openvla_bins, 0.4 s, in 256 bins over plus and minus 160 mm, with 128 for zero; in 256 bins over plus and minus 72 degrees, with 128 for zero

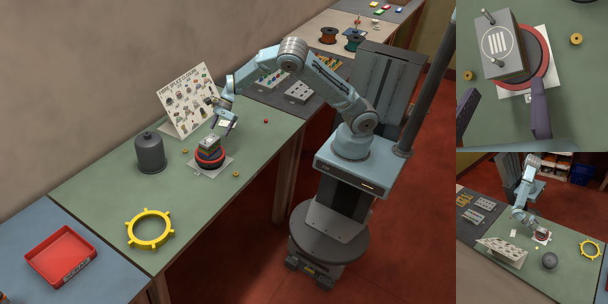R -61 -106 1492, -44 89 9, -76 -43 49, 64. Camera 1040, 0 -75 -66

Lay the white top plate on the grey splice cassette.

157 103 187 127 157 155 227
